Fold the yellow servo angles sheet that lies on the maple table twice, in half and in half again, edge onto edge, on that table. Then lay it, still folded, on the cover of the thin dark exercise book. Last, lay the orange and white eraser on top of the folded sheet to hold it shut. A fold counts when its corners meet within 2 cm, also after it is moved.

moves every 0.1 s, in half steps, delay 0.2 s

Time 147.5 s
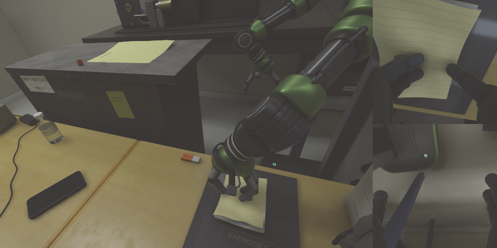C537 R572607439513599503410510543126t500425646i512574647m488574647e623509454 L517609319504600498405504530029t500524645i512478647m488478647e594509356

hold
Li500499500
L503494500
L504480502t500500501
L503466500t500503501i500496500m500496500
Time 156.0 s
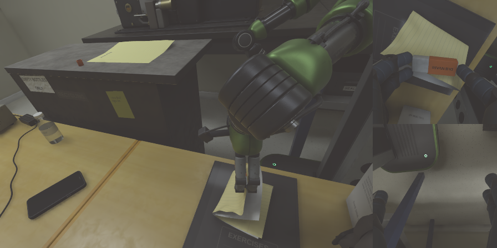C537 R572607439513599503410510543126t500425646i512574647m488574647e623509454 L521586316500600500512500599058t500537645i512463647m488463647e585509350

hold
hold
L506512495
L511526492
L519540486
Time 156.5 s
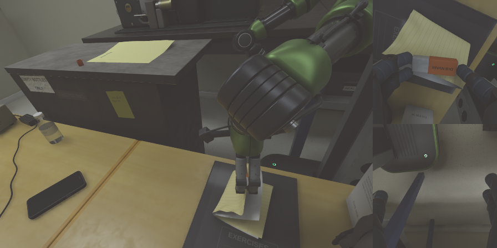C537 R572607439513599503410510543126t500425646i512574647m488574647e623509454 L521586316500600500513500599058t500537645i512463647m488463647e585509350

L525546484
L531552482
L533554483
L529552486
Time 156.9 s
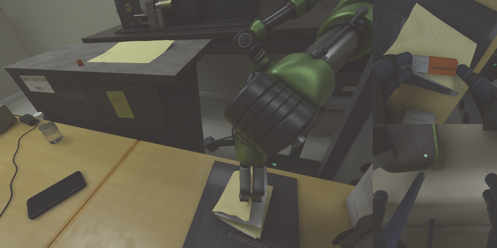C537 R572607439513599503410510543126t500425646i512574647m488574647e623509454 L524592314500600500513500599058t500537645i512463647m488463647e584509349

L522550489
L517544493
L511540494
L509534496
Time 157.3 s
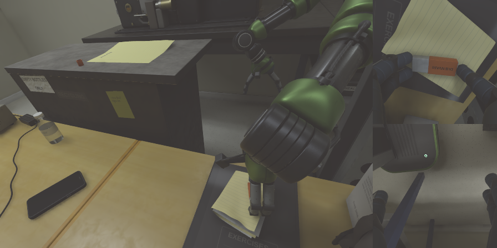C537 R572607439513599503410510543126t500425646i512574647m488574647e623509454 L528601311500600500513500599058t500537645i512463647m488463647e583509347

L509528498
hold
L503508500
hold
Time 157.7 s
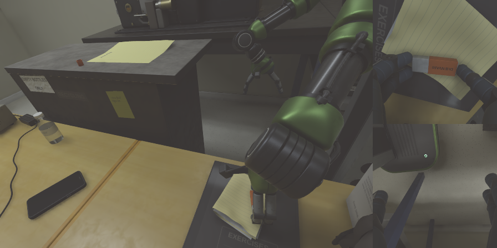C537 R572607439513599503410510543126t500425646i512574647m488574647e623509454 L529607311500600500513500599058t500537645i512463647m488463647e581509345

hold
hold
hold
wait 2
L503500500
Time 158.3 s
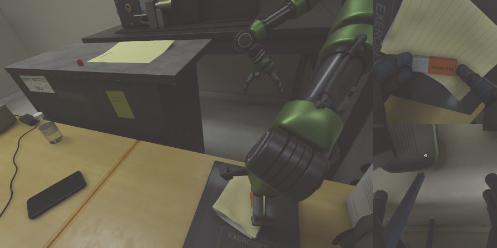C537 R572607439513599503410510543126t500425646i512574647m488574647e623509454 L529608311500600500513500599058t500538645i512462647m488462647e581509345

Lt500495500i500504500m500504500
L503500500t500499500i500501500m500501500
Lt500502501i500499500m500499500
Lt500505501i500496500m500496500
Lt500506500i500495500m500495500
Lt500506500
Li500498500m500498500
Lt500505500i500497500m500497500
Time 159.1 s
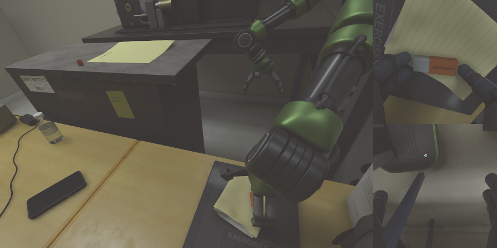C537 R572607439513599503410510543126t500425646i512574647m488574647e623509454 L529608311500600500513500599067t500542646i512459647m488459647e581509345

Li500498500
L503496500t500505500i500497500m500497500
L503484500
L503470500t500503499
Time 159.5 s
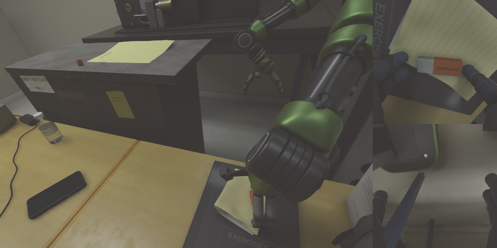C537 R572607439513599503410510543126t500425646i512574647m488574647e623509454 L529608311500600500513500599074t500547646i512456647m488456647e581509345

L501452502t500499500
L501438502t500497500
L496424501
L487418499500496500500t500501500i500497500m500497500
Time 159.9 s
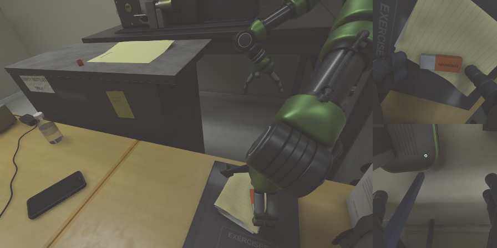C537 R572607439513599503410510543126t500425646i512574647m488574647e623509454 L529603311500600500513500599078t500550645i512455647m488455647e583509347

L474424499501484502500t500501500
L462440498501470502500t500503500i500496500m500496500
L448454496500460500500
L439462495500454500500t500504500i500496500m500496500
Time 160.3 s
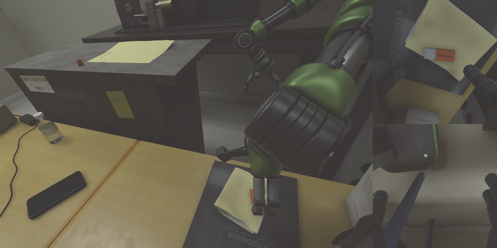C537 R572607439513599503410510543126t500425646i512574647m488574647e623509454 L526591311500600500508500600079t500549646i512453647m488453647e585509349

L435464496500452500500
L435466496501452502500t500504500i500496500m500496500
L438468496501456502500t500502500
L443472497501462502500
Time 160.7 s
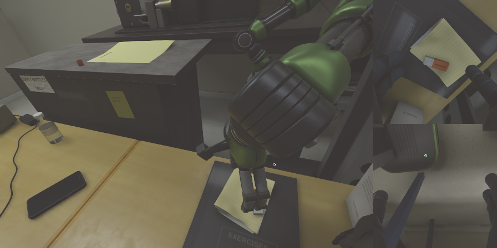C537 R572607439513599503410510543126t500425646i512574647m488574647e623509454 L516584310501600500482501598086t500552646i512449647m488449647e582509347

L463480500501474502500
hold
hold
hold
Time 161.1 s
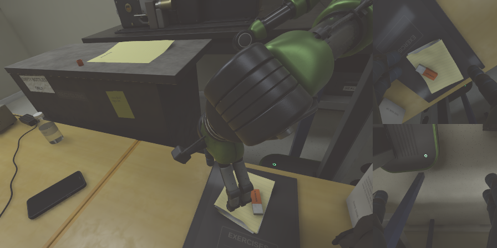C537 R572607439513599503410510543126t500425646i512574647m488574647e623509454 L507580309500600500463500593089t500554646i512447647m488447647e580509346

L503498500
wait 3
L502500499
hold
hold
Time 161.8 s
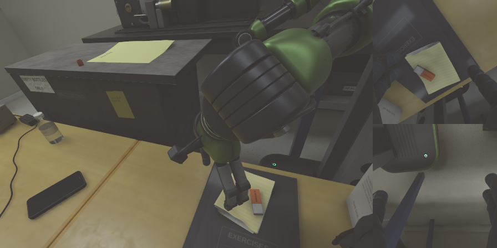C537 R572607439513599503410510543126t500425646i512574647m488574647e623509454 L507580309500600500462500593089t500554646i512447647m488447647e580509346

hold
hold
R503490500e498490501 L503490500e501492502
R503478500e498478501 L503476500e501478502
R503468500e497468500 L503466500e501468502
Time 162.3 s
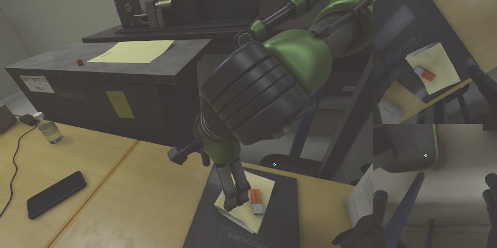C537 R572606439513599503410510543126t500425646i512574647m488574647e623509454 L507580309500600500462500593089t500554646i512447647m488447647e580508346

R503470500e497470500 L504470502e501470502
hold
hold
R501498502 L501496502
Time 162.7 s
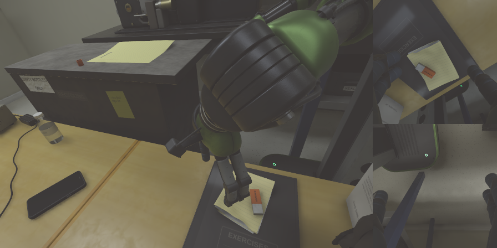C537 R572602438513599503410510543126t500425646i512574647m488574647e623504454 L507576309500600500462500593089t500554646i512447647m488447647e580504346

hold
hold
hold
L517510503500508500500t500499500i500501500m500501500
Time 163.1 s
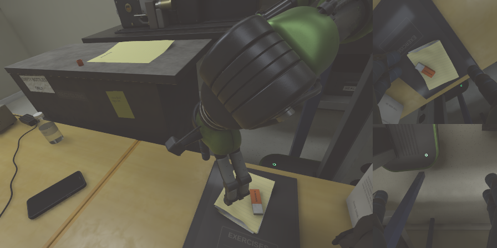C537 R572602439513599503410510543126t500425646i512574647m488574647e623504454 L507575309500600500462500593089t500554646i512447647m488447647e580504346

L532526503500520500500t500497500m500502500
L548542507499532498500t500498500i500502500
L556548508498538501500t500497500m500502500
L562552509498542501500i500502500m500502500
L563554508500542500500t500497500
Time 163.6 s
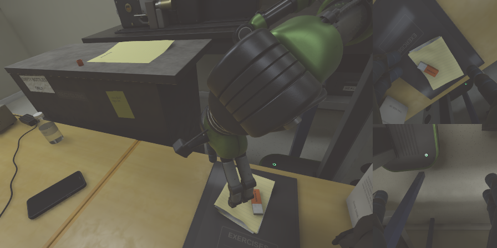C537 R572602439513599503410510543126t500425646i512574647m488574647e623504454 L512580310500600500473500596086t500552646i512448647m488448647e581504346

L560556508499542498500t500494500i500504500m500505500
L555556507499540498500t500497500i500504500
L549558506500532500500t500499500i500500499m500500499
L542558504500524500500t500496500i500503500m500503500
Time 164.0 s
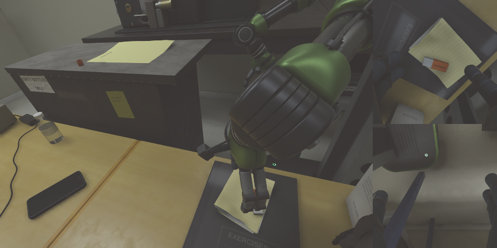C537 R572602439513599503410510543126t500425646i512574647m488574647e623504454 L521589311500600500497500600079t500548646i512451647m488451647e583504347

L534554502500518500500t500499500i500503500m500502500
L526548501500514500500t500497500i500503500
L517532500t500501500i500502500
L510516500
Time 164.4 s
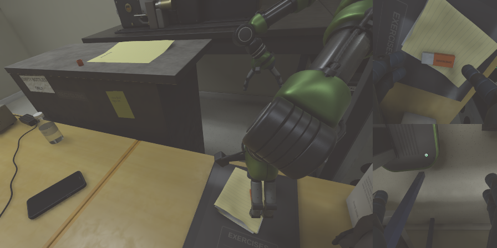C537 R572602439513599503410510543126t500425646i512574647m488574647e623504454 L528599311500600500511500599074t500545646i512453647m488454647e582504346

hold
hold
hold
L503510500i500501500m500501500
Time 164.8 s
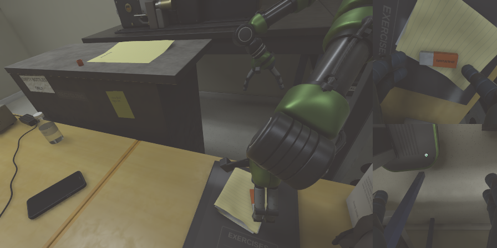C537 R572602439513599503410510543126t500425646i512574647m488574647e623504454 L529602311500600500514500599074t500546646i512454647m488455647e581504346

L504522502500502500500m500501500
L504530502t500496500i500503500m500503500
L502530503t500499500i500501500m500501500
L502522503t500496500i500503500m500503500
Lt500501500i500501500m500501500
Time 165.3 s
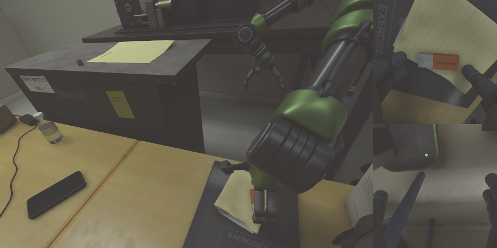C537 R572602439513599503410510543126t500425646i512574647m488574647e623504454 L529606311500600500515500599071t500544646i512456647m488456647e579503344

L503504500m500500499
Li500499500m500499500
hold
Lt500496500i500504500m500505500
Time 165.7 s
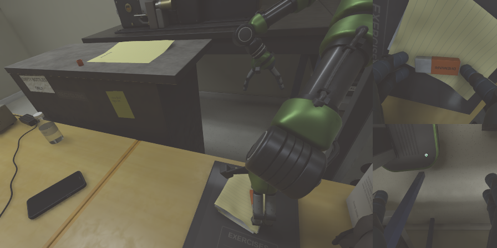C537 R572602439513599503410510543126t500425646i512574647m488574647e623504454 L529608312500600500515500599070t500544646i512457647m488457646e579503343

Lt500488500i500512500m500512500
Lm500512500
Lt500497500i500503500m500502500
Lt500493498i500505499m500505499
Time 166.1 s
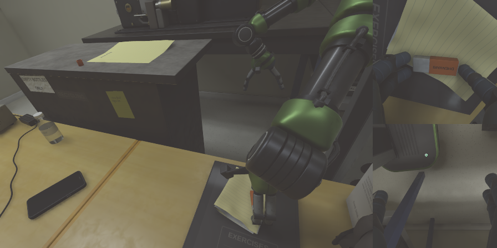C537 R572602439513599503410510543126t500425646i512574647m488574647e623504454 L530608312500600500515500599058t500538646i512463647m488463647e579503343

Lt500492498i500506499m500506499
hold
hold
L501486502
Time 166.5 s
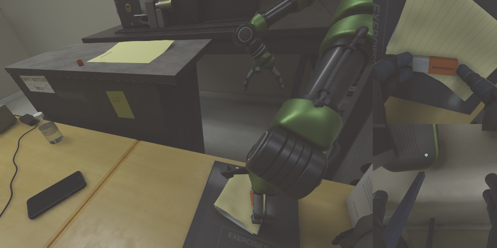C537 R572602439513599503410510543126t500425646i512574647m488574647e623504454 L530608312500600500515500599058t500538645i512463647m488463646e579503343

L500472503
L495456506
L492444509
L485436513
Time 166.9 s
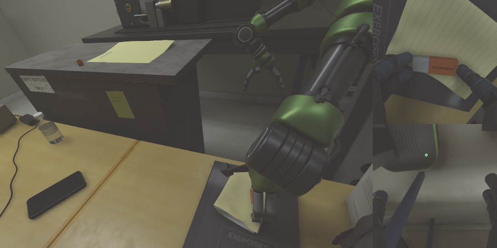C537 R572602439513599503410510543126t500425646i512574647m488574647e623504454 L529605312500600500515500599057t500537645i512463647m488464646e580504345

L479430518
L474426522
L473428525500504500500
L485446523500518500500
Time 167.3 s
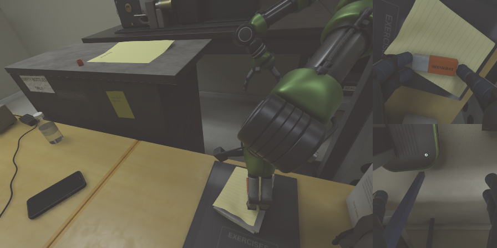C537 R572602439513599503410510543126t500425646i512574647m488574647e623504454 L526594314500600500515500599057t500537645i512463647m488464646e584504348

L498470521500532500500
L510488517500540500500
L512496516500538500500
L512498509500528500500
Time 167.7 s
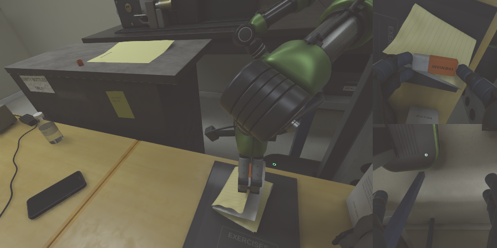C537 R572602439513599503410510543126t500425646i512574647m488574647e623504454 L524587318500600499529501596057t500537645i512463647m488464646e585504350

hold
L504498502
hold
hold
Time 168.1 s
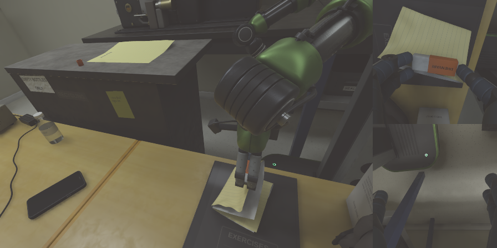C537 R572602439513599503410510543126t500425646i512574647m488574647e623504454 L525587319500600499540501592057t500537645i512463647m488464646e585504350

L509514496
L516528491
L522542486
L524548485
L524550485
